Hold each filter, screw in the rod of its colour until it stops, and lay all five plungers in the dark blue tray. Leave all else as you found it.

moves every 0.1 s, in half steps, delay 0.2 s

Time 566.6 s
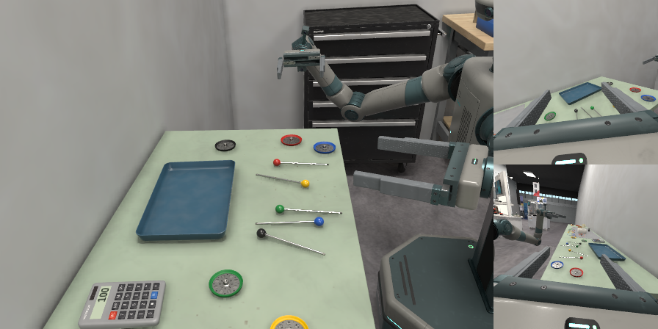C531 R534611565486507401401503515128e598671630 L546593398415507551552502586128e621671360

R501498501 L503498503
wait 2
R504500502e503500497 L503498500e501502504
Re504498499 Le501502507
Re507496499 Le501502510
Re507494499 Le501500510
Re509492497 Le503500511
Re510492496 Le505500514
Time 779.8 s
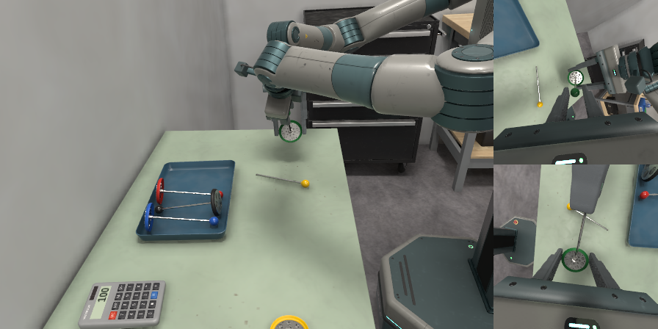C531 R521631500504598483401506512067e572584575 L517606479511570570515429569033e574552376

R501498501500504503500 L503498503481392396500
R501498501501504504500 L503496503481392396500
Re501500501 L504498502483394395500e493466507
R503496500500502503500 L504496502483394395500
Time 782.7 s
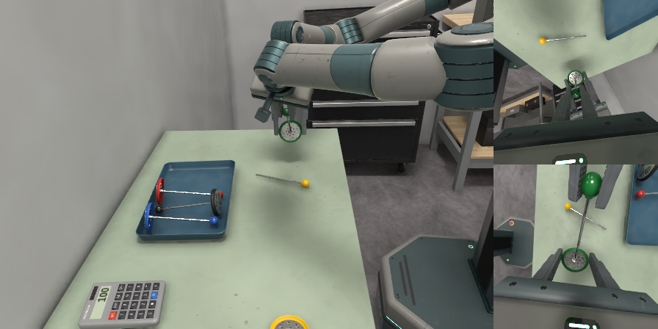C531 R521631501501599483401503514067e573585576 L517606479511571570410477538020e573546376

R501498501499498499500 L504498502517608605500
R503498503499498499500 L504498502517606605500
R503498503499498496500 L504498502517608605500
L504498502517608605500e498524507
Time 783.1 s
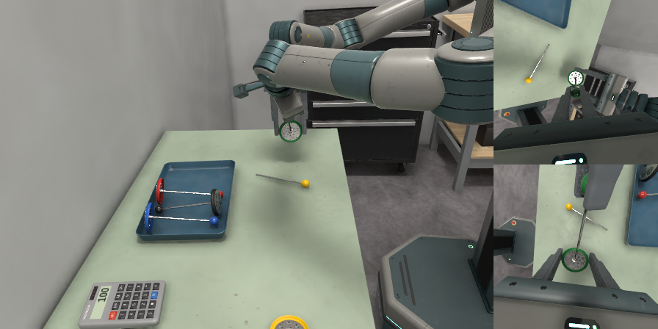C531 R521631500502598483401505512067e572585576 L517606479511571570476434571020e573551376

R503498503499498496500 L503498500517608605500
L503498500517608605500
R503500503500500497500 L504500502517608605500
R503498503500500497500 L504498502517606605500
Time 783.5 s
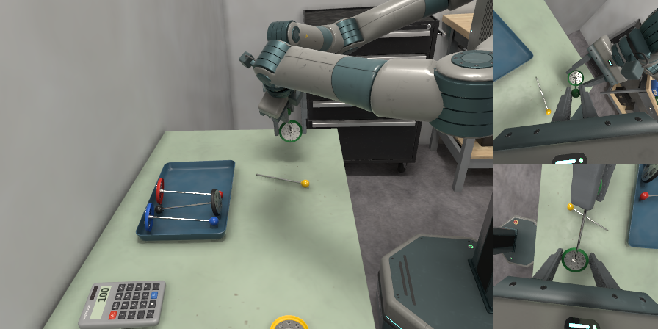C531 R521631500504598483401506510067e572584575 L517606479512571570559439552020e574555376

R501498501500498497500 L501498501519606607500
R503498503499498496500 L504498502519608607500
L504496502519608607500e497522508
R503496503500498497500 L503496503517608605500
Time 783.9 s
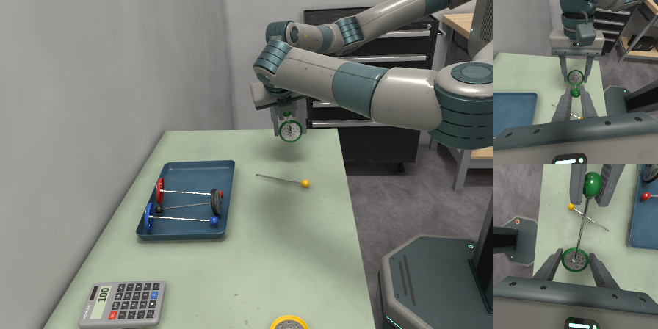C531 R521631500506598483401508509067e572583575 L517606479512571570599488496020e574560376

R503496503500498497500 L503496503517608605500
L504496502517608605500
R503498500499498499500 L503498500517608605500
L503498500517606605500
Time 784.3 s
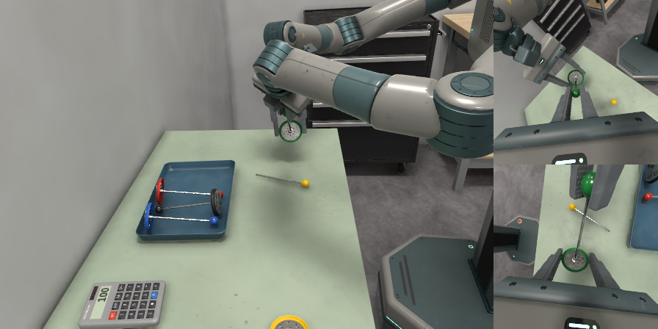C531 R521631501508598482401510508067e572583574 L517606479511571570566547442020e575564377

L503498500516604604500e497518508
R503498503 L504498502515590591500
L504496502510560560500
hold
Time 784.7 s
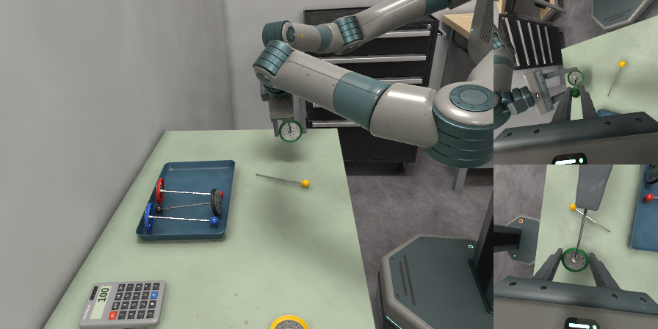C531 R521631500509598482401510507067e572583574 L517606479511570570486571431020e575568378

hold
hold
hold
L501498501500500500513
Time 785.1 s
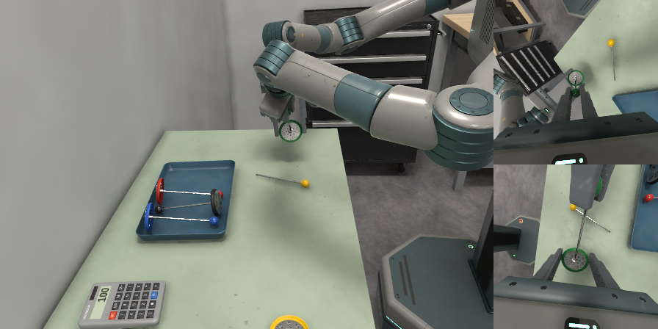C531 R521631500509598482401510507067e572583574 L517606479511570570451565442020e575569378

hold
hold
hold
L504498502496488487500
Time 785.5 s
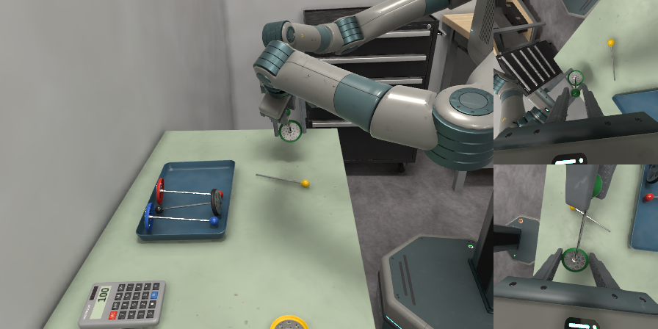C531 R521631501509598482401510507067e572583574 L517606479511570570451565442033e575569378

L504498502491456456500
L504496502486424425500
L503498503483402403500
L501496501484394396500
R503498500500502503500 L501498501483392395500
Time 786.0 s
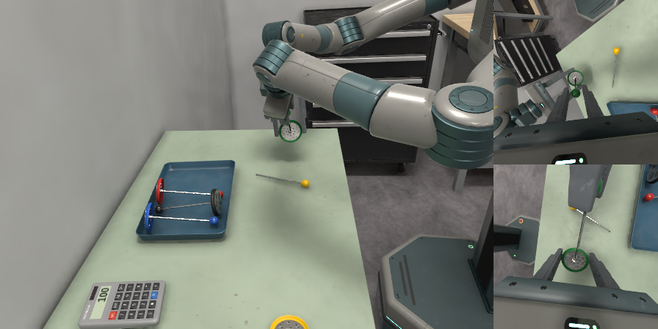C531 R521631501509598482401510507067e572583574 L517606479512571570477570432033e575568378

L503498500483392395500e494472497
R501498501500504503500 L504496502483394395500
R503496503500504503500 L504496502483394395500
R503496503500504503500 L504498502483394395500
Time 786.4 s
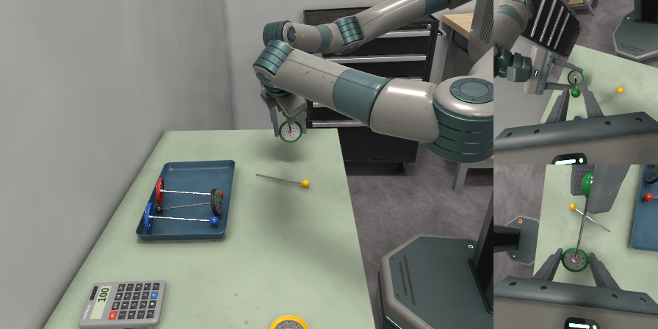C531 R521631500508598482401509508067e572583574 L517606479511571570559551438033e575564377

L501498501483392395500
R501498501500502503500 L501498501481392393500
R501498501501502504500 L501496501481392393500
R501498501501504504500 L504496502483394395500
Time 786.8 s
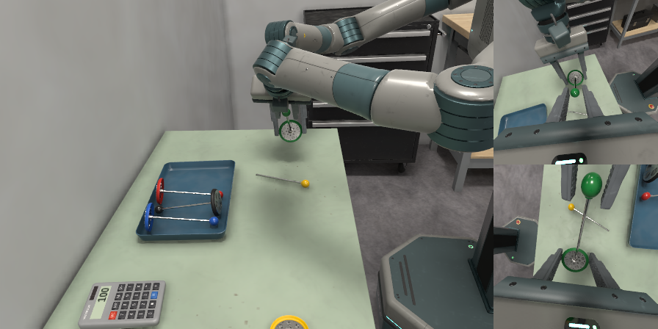C531 R521631501506598482401508510067e572584575 L517606479512571570599495488033e574560376

L503496503483394395500e493470501
R504498502500504503500 L504498502483392395500
L501498501481392393500
R501498501500502503500 L503498500480392395500
